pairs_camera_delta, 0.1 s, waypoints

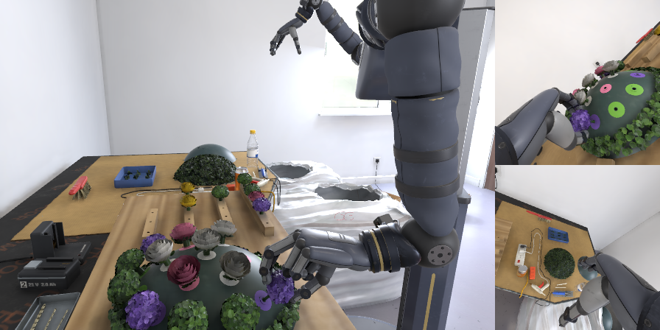R 161 -477 1365, -1 97 24, -93 -10 36, 96, tips 15 -12 123, 21 106 124, 4 106 125, -13 107 122, -28 104 102. L 53 185 506, -62 76 19, 77 64 0, 36, tips 15 -20 124, 24 -70 125, 6 -70 125, -10 -43 56, -22 -42 51. Base. Camera 471, 1 -97 -24

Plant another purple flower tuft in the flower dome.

R: position x=+1 y=+1 z=+1 | L: position x=-4 y=+4 z=+3 grip=-14 thumb thumb_x=+1 thumb_y=-11 thumb_z=-2 index index_x=-1 index_y=+6 index_z=-1 middle middle_x=+0 middle_y=+5 middle_z=-1 ring ring_x=+1 ring_y=+0 ring_z=+0 little little_x=+0 little_y=+0 little_z=+0
